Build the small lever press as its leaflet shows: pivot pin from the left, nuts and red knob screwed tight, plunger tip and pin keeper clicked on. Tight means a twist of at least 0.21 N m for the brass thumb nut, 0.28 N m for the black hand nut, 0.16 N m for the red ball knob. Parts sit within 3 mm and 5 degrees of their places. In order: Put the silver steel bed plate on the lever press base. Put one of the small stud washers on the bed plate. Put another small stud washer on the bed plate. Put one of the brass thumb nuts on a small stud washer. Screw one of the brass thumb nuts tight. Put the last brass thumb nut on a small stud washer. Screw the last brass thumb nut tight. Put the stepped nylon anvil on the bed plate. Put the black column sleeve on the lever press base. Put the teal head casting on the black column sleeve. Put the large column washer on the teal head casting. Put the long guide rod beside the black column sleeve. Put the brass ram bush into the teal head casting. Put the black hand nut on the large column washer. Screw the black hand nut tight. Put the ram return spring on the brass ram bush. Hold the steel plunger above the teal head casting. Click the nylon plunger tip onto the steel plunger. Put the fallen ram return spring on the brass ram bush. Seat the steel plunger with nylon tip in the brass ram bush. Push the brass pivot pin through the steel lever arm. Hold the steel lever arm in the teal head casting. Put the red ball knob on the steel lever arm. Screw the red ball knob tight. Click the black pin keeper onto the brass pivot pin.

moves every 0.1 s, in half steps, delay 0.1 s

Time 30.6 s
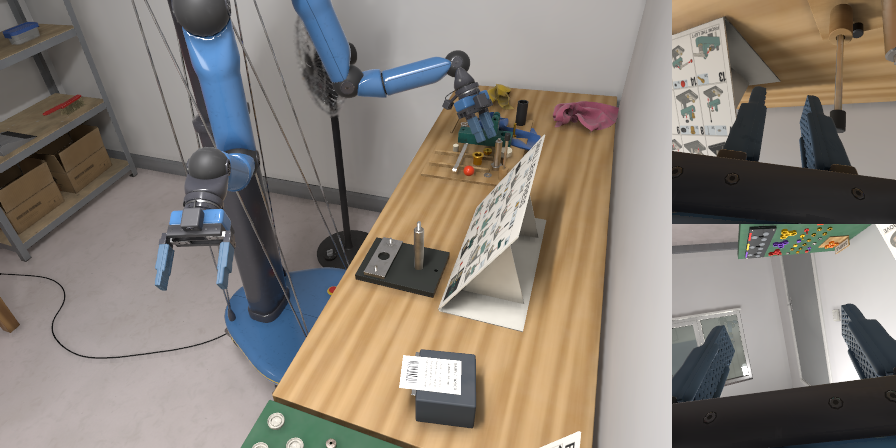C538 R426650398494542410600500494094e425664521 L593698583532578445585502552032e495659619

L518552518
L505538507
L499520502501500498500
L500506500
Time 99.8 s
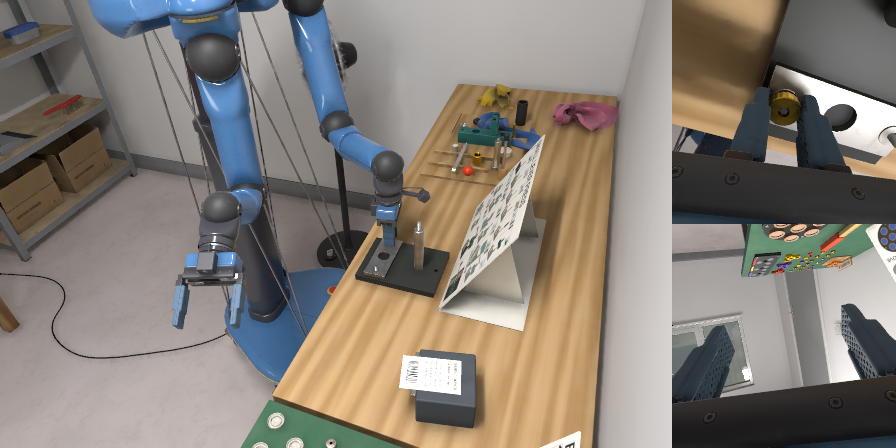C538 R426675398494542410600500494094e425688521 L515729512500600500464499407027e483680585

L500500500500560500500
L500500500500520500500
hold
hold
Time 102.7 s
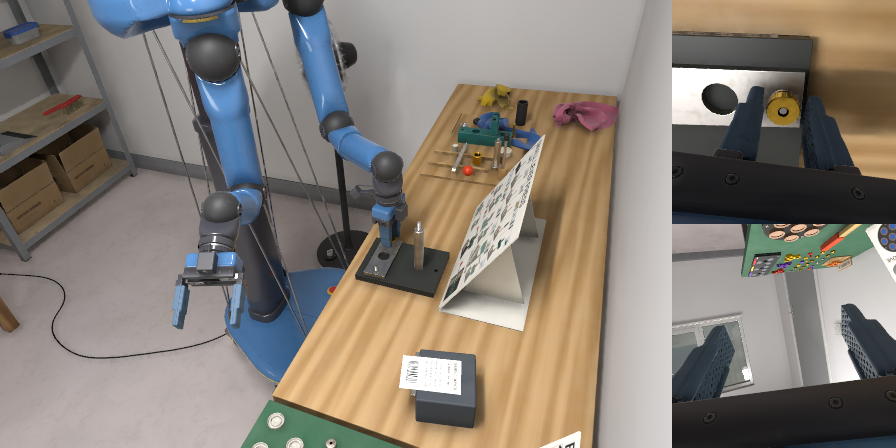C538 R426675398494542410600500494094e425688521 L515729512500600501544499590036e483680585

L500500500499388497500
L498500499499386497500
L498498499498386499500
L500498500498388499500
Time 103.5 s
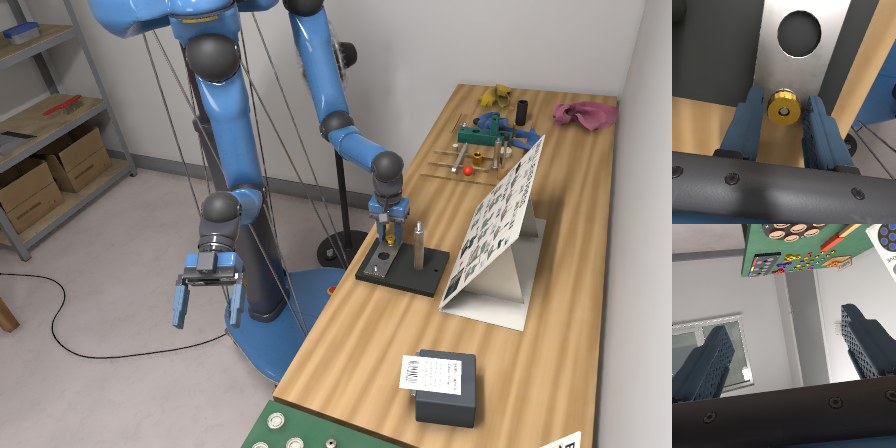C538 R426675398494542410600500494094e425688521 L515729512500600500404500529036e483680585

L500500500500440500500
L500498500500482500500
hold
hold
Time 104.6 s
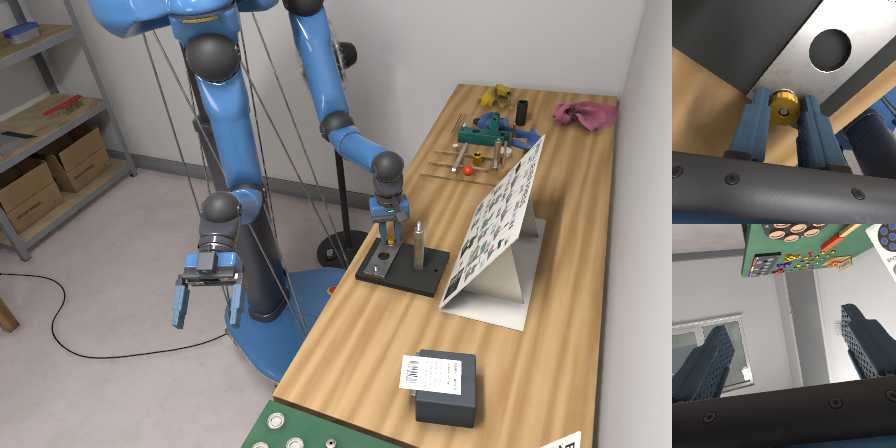C538 R426675398494542410600500494094e425688521 L515729512500600500400500492027e483680585

L500500500500550500500
L500500500500590500500
L500500500500604500500
L500500500500606500500
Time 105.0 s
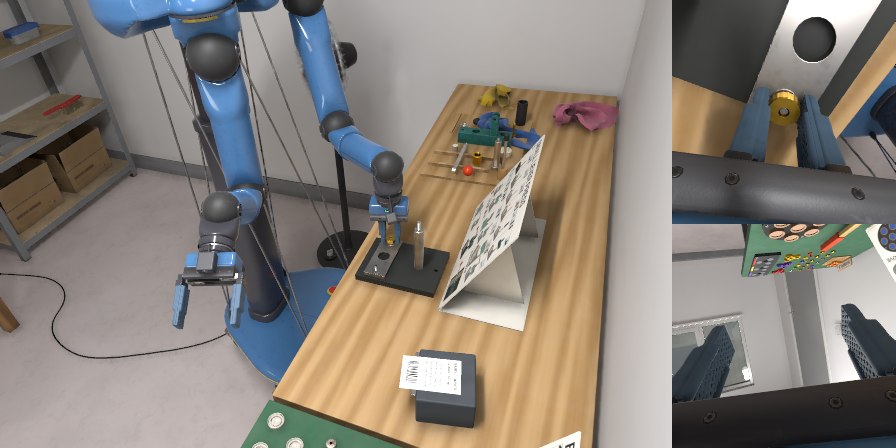C538 R426675398494542410600500494094e425688521 L515729512500600500404500528027e483680585

L500500500500608500500
L500500500500608500500
L500500500500608500500
L500500500501606498500
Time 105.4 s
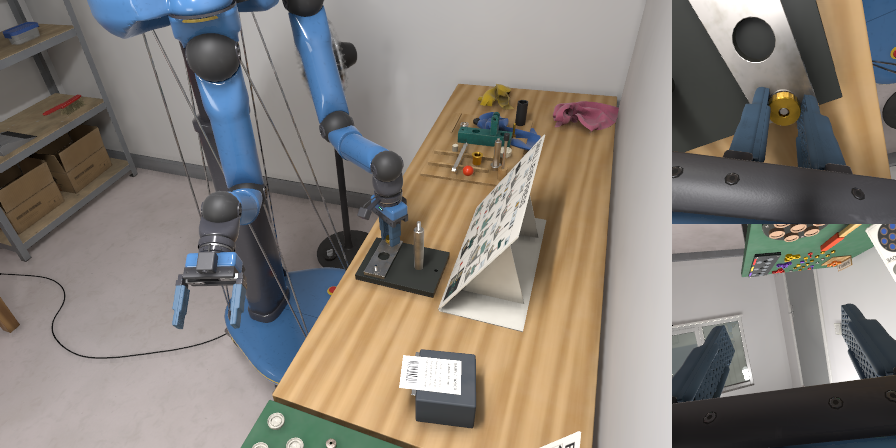C538 R426675398494542410600500494094e425688521 L514729512500600500455500590027e483680585

L500500500501606498500
L500500500502608501500
L499500502502608501500
L499500502503608499500
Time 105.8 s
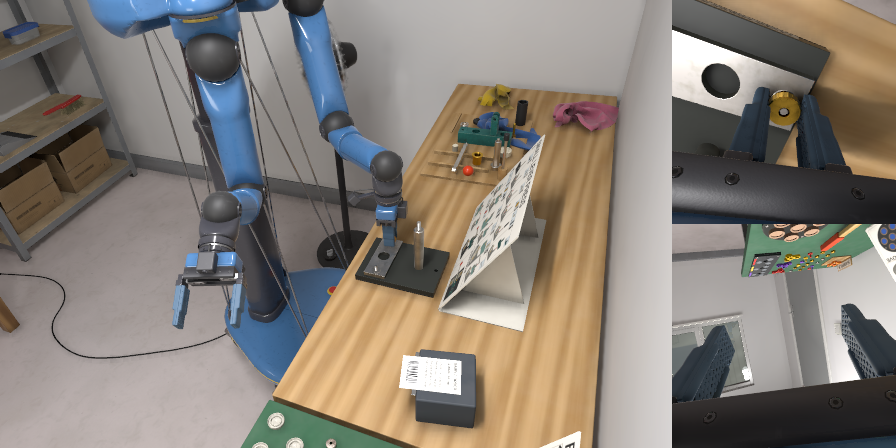C538 R426675398494542410600500494094e425688521 L515729512500600499535501594027e483680585

L499500502503608499500
L499500502503608499500
L499500502501608498500
L499500502501608498500
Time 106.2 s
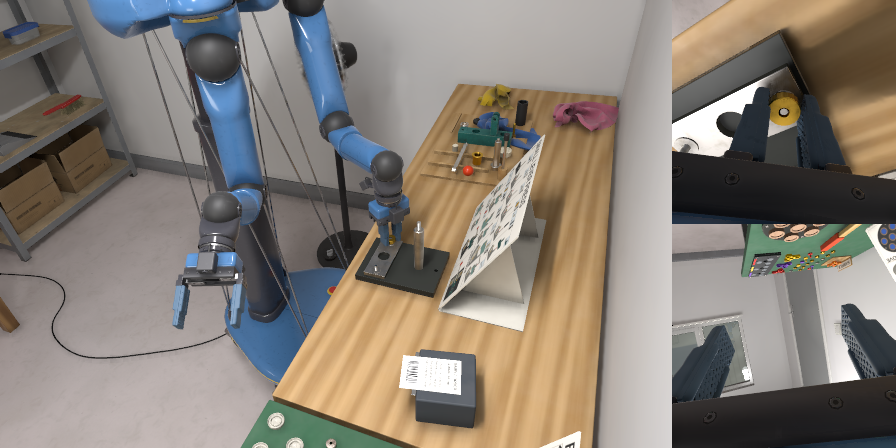C538 R426675398494542410600500494094e425688521 L515729512500600499593500537027e483680586

L499500502503608499500
L499500502503606499500
L499500502501606498500
L499500502500598500500
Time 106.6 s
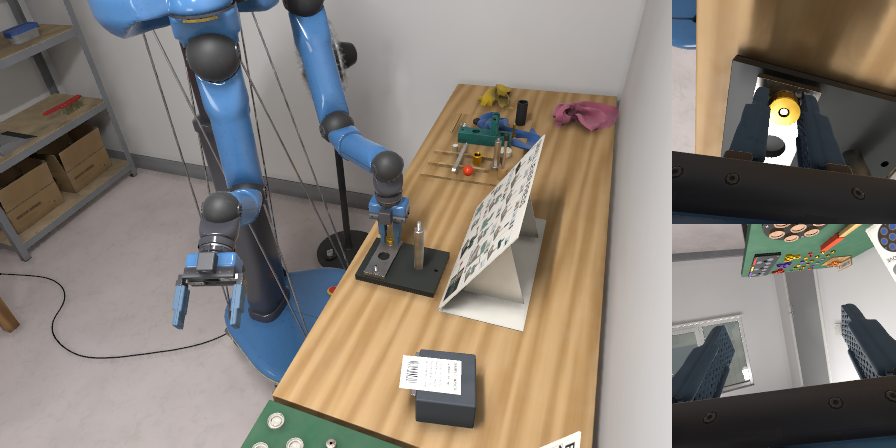C538 R426675398494542410600500494094e425688521 L515729512500600499590500457027e483680585

L499500502500558500500
hold
L499500502500502500500
hold
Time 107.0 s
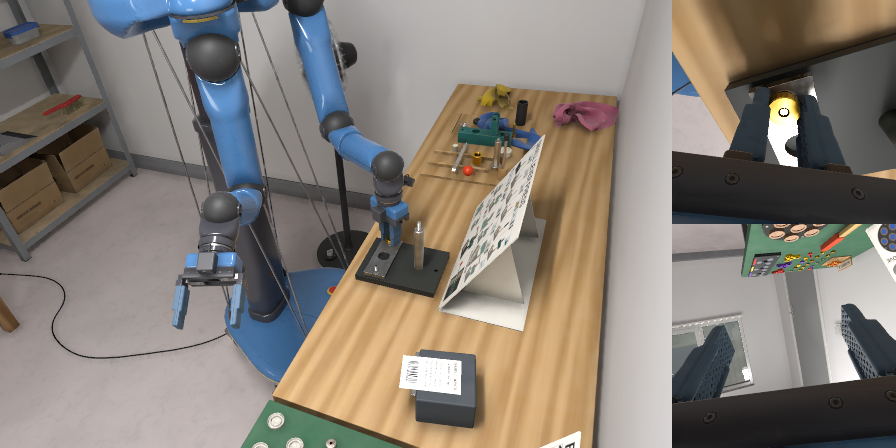C538 R426675398494542410600500494094e425688521 L515729512500600499562500421027e483680585

L499500502500504500500
L499500502500522500500
L499500502500542500500
L499500502500550500500
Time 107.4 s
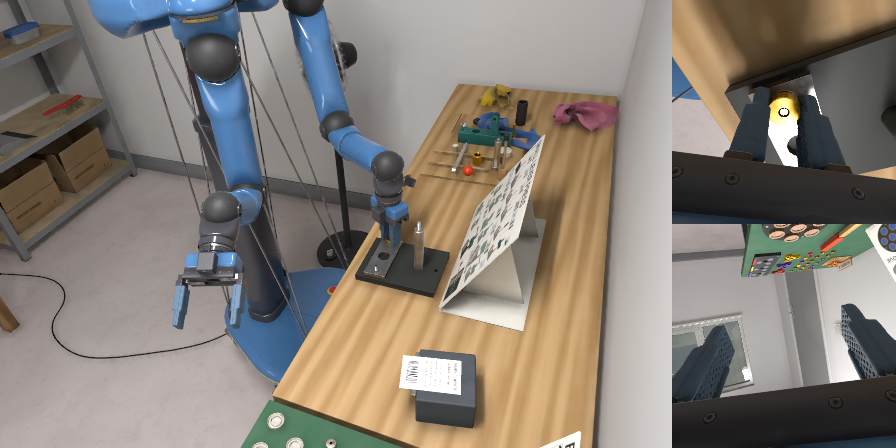C538 R426675398494542410600500494094e425688521 L515729512500600499555500417027e483680585

L499500502500550500500
L499500502500550500500
L499500502500552500500
L499500502500552500500
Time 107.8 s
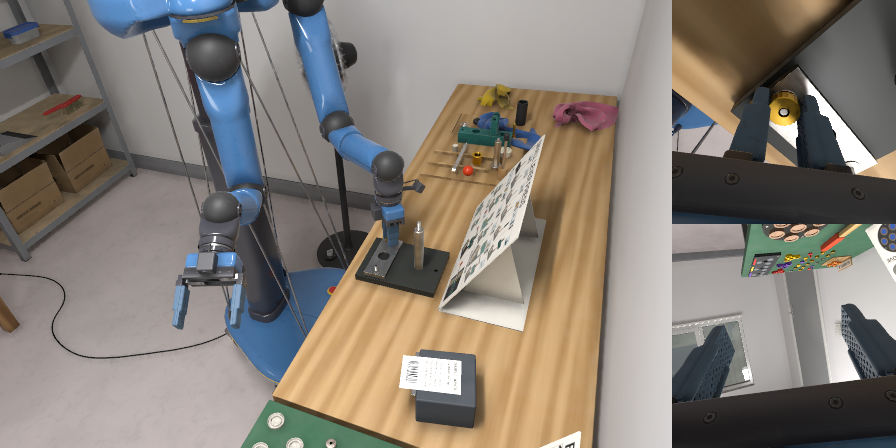C538 R426675398494542410600500494094e425688521 L515729512500600499520499402027e483680585

L499500502502548501500
L499500502502536501500
L500500500498486499500
hold
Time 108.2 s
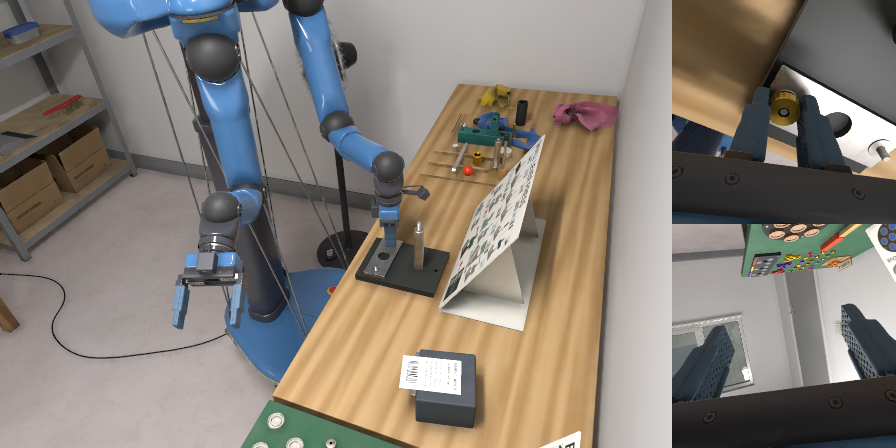C538 R426675398494542410600500494094e425688521 L515729512499600500487500401027e483680585

L500500500500488500500
hold
hold
L500500500500522500500
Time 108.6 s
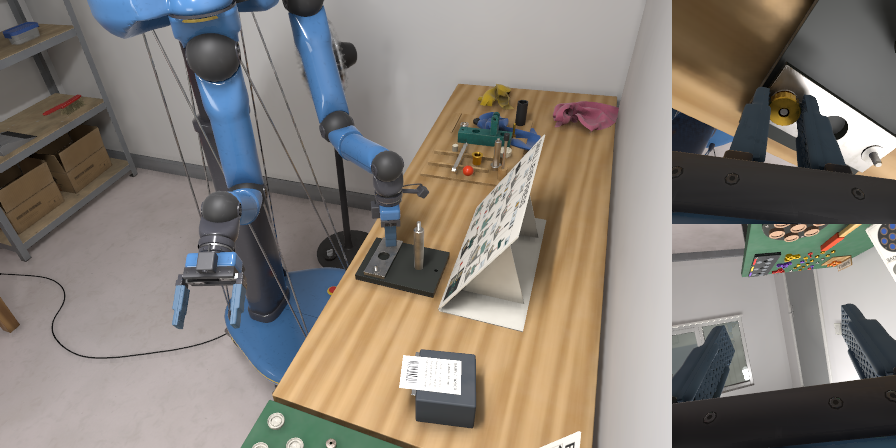C538 R426675398494542410600500494094e425688521 L515729512500600499498499400027e483680585

L500500500500544500500
L500500500500554500500
L500500500500558500500
L500498500500558500500
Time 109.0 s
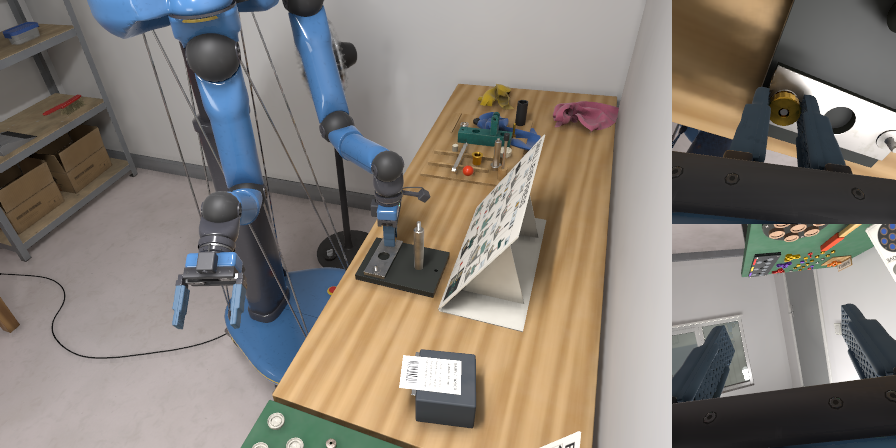C538 R426675398494542410600500494094e425688521 L515729512500600499473499404027e483680585

L500498500500552500500
L500498500500534500500
hold
hold
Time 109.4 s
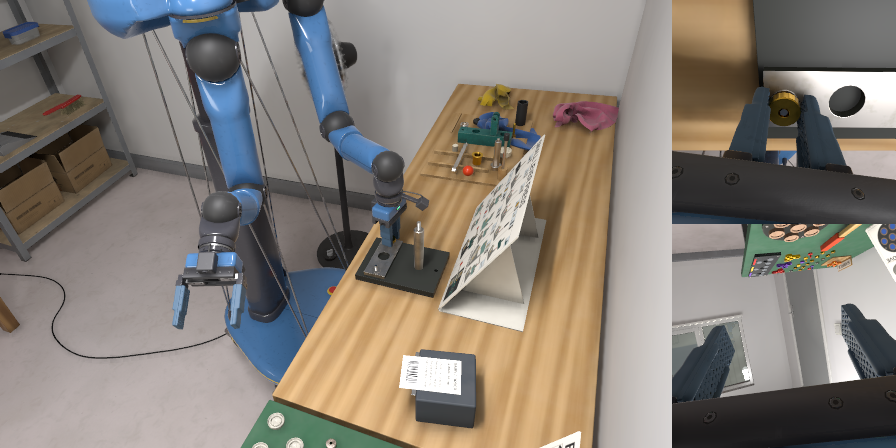C538 R426675398494542410600500494094e425688521 L515729512499600500442499418027e483680585

L499500502500502500540
L499500502500502500540
L499500502500502500540
L499500502500502500540
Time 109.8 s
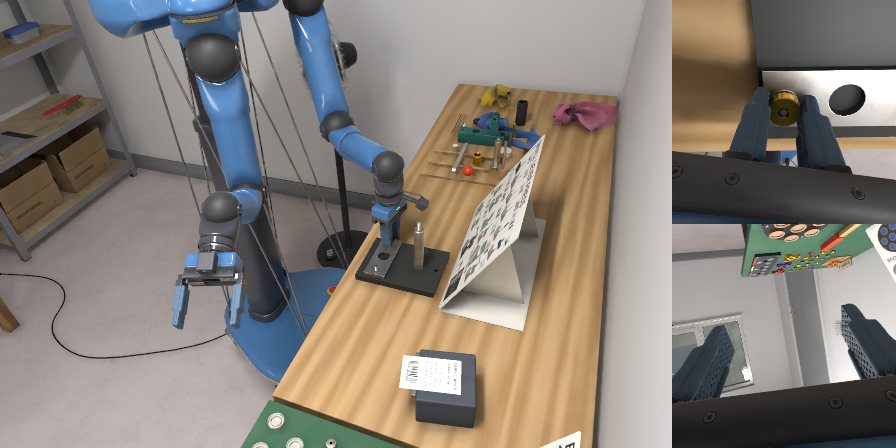C538 R426675398494542410600500494094e425688521 L515730512499600500441499419034e483680585

L500498500500502500529
hold
hold
hold
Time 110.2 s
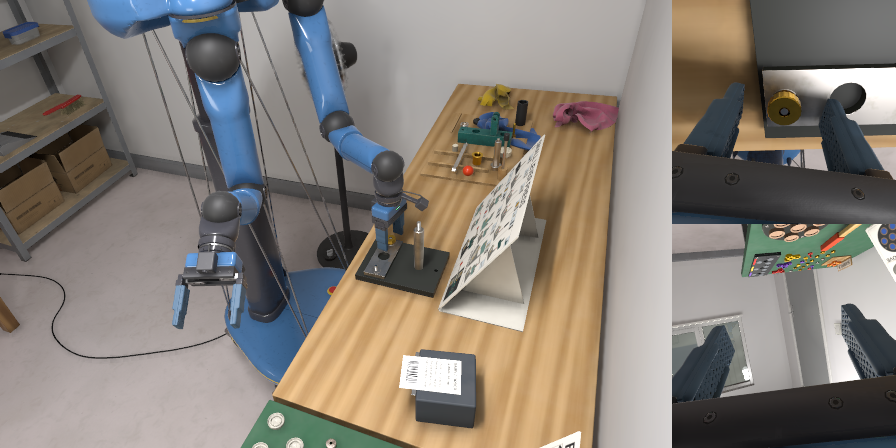C538 R426675398494542410600500494094e425688521 L515729512499600500441499420067e483680585

L500498500
L501488503500498500500
L504478511499494502500
L514468531501484503500
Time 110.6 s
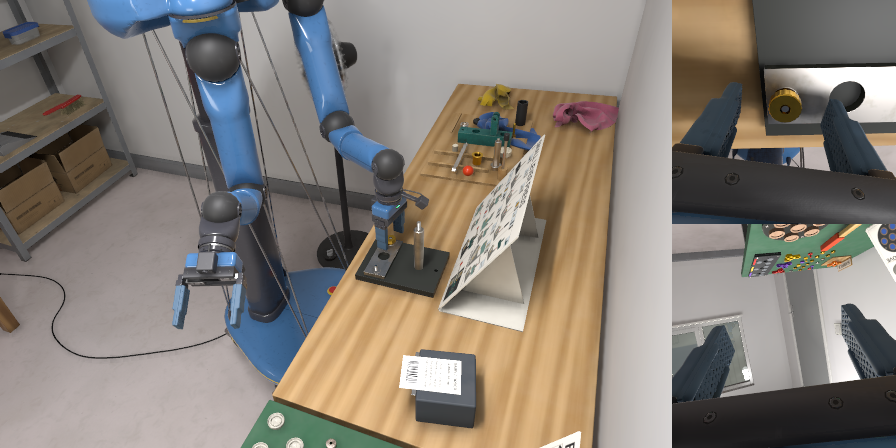C538 R426675398494542410600500494094e425688521 L515728513499600500442499419070e483680585

L525464554500474504500
L537470580496460505500
L546476598491450505500
L550478604486448502500
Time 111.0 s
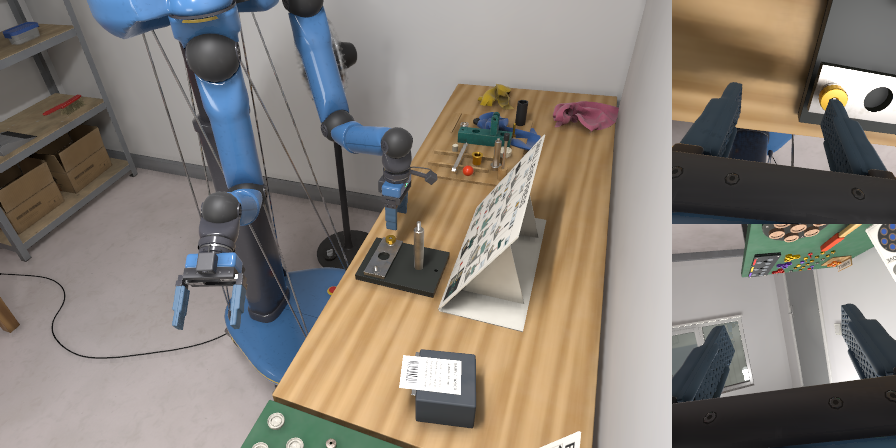C538 R426675398494542410600500494094e425688521 L521721526497600496463495407070e483683593

L551480605484446501500
L551480605483446503500
L551480605483448503500
L552480603486448502500
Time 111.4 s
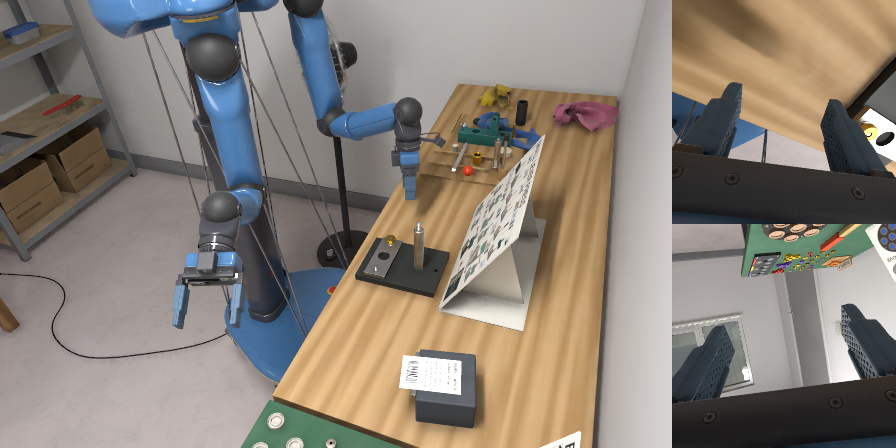C538 R426675398494542410600500494094e425688521 L532716550499598482503482402070e479687609

L554480604486448502500
L555478607487448505500
L555478607487448505500
L555480607486448502500
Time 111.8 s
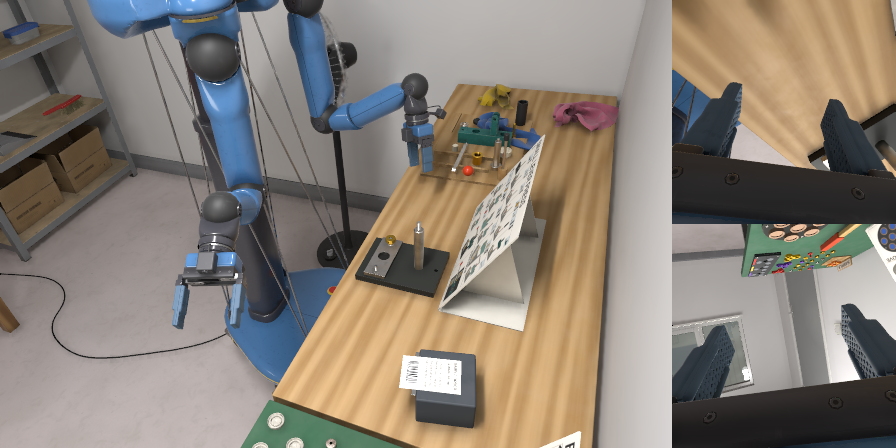C538 R426675398494542410600500494094e425688521 L544711573505596471541472413070e474688618

L555480607486448502500
L557478608486450502500
L557478608484450501500
L557480608485450504500
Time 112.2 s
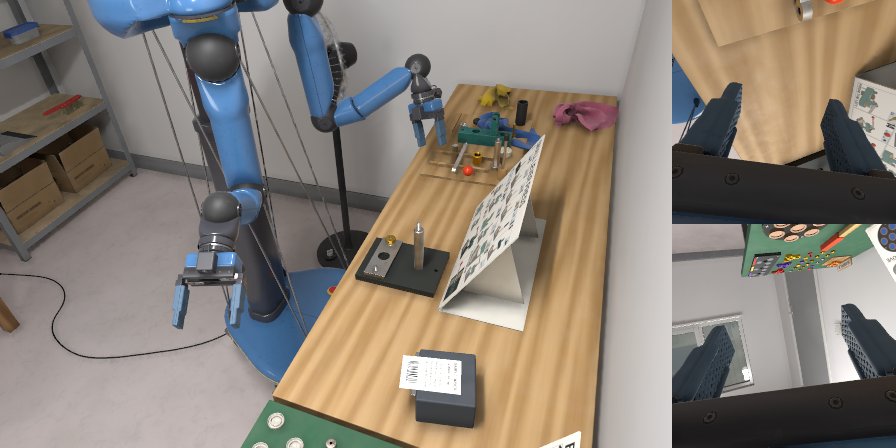C538 R426675398494542410600500494094e425688521 L555706597517592464571463439070e474688620

L556480609484450506500
L558478610484450506500
L558478610482450505500
L557478608481450506500
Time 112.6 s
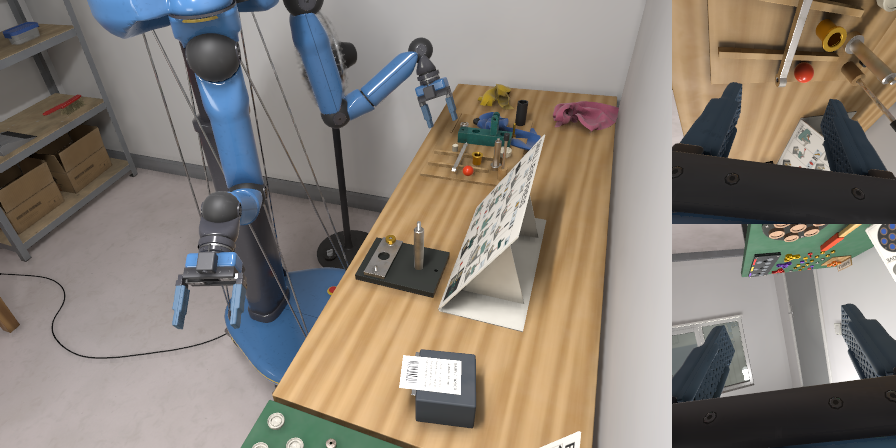C538 R426675398494542410600500494094e425688521 L567701621528587460589461475070e482687624

L556478609479450512500
L554478608477450515500
L554478608477450520500
L554480608475448524500
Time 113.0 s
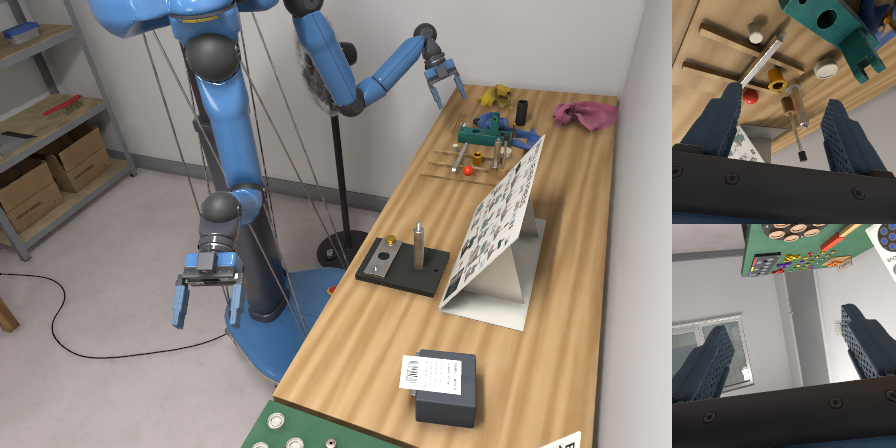C538 R426675398494542410600500494094e425688521 L579696645535583457594470517070e494683634

L552484608473448523500
L551496607477448520500
L550512604478448518500
L547538596483452512500
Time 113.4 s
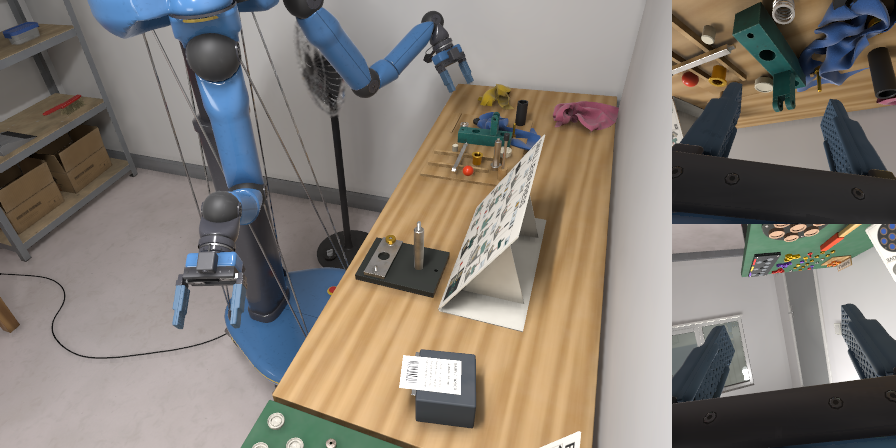C538 R426675398494542410600500494094e425688521 L590694669539580455582492556070e506675648

L543560585489456504500
L537578571495464497500
L528582556497472496500
L519566538500480496500
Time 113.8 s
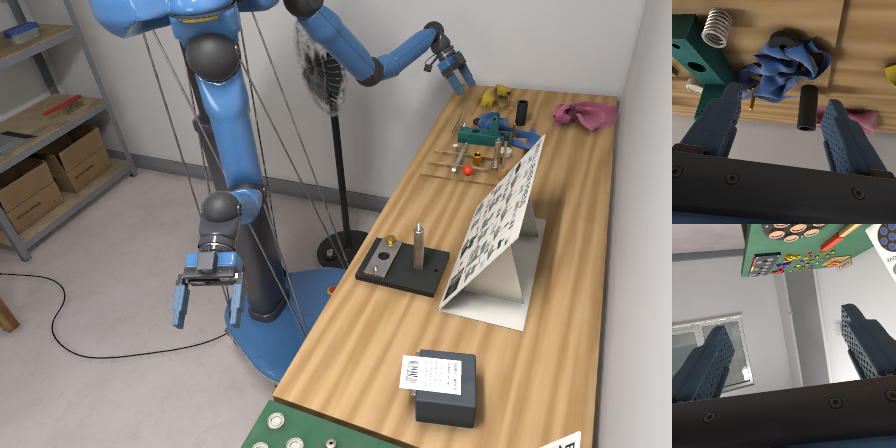C538 R426675398494542410600500494094e425688521 L598709687549578460562501579070e510669657

L512546521502488496500
L506524510501494498500
hold
hold
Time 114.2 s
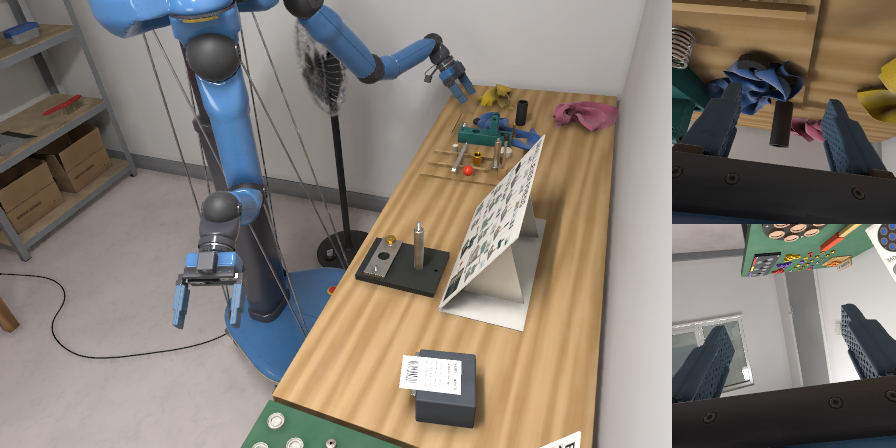C538 R426675398494542410600500494094e425688521 L601717692554576464555501583070e510668659

hold
hold
hold
L498486490502498501460
L497468479503498504460
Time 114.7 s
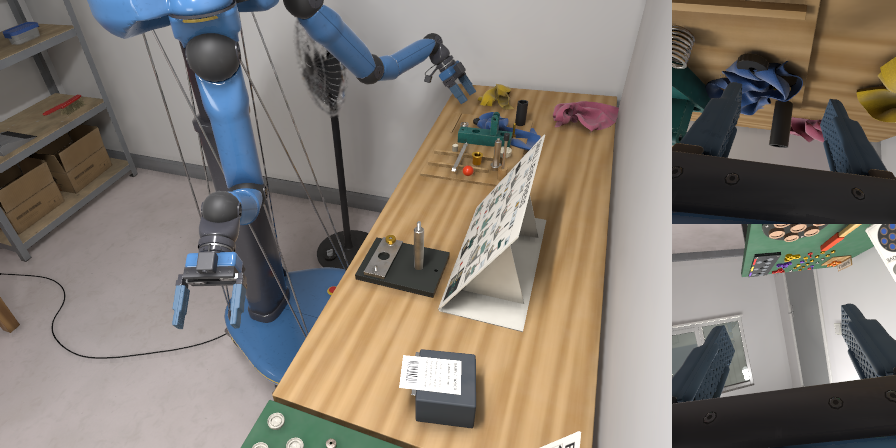C538 R426675398494542410600500494094e425688521 L601717692554576464555500583070e510668659

L496444462504498506460
L497420447505498509460
L494408439505496509460
L496402436505496509460
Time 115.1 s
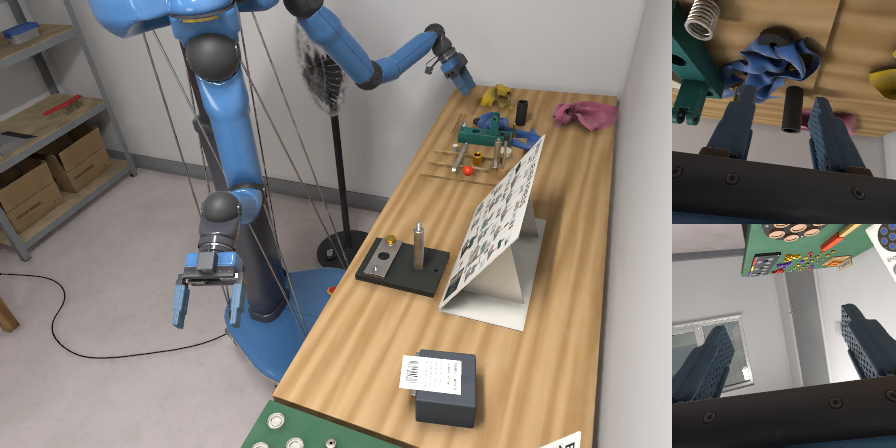C538 R426674398494542410600500494094e425688521 L600705684551580468553500585040e509671653

L494402435507496508500
L496402434508496506500
L496410431508496502500
L496426429507496499500
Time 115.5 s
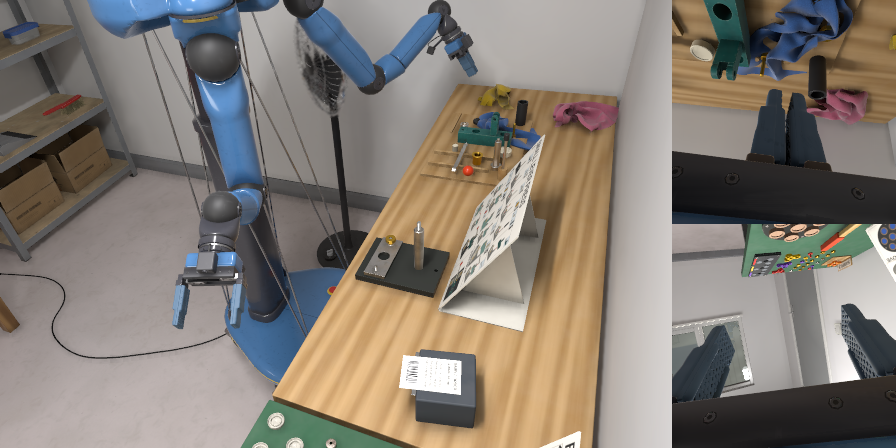C538 R426675398494542410600500494094e425688521 L599683670547584474550498587000e512672647

L494470426506496505500
L494514426506496512500
L494558430503496517500
L492588434501496521500
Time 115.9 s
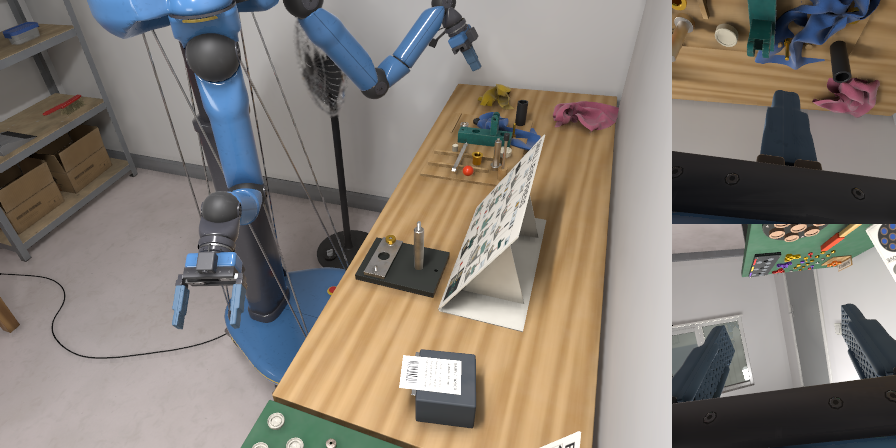C538 R426675398494542410600500493094e425688521 L598676653545587481547495588000e513674640

L491602436501496521500
L490604438505496518500
L491602440506496512500
L492600438506496510500
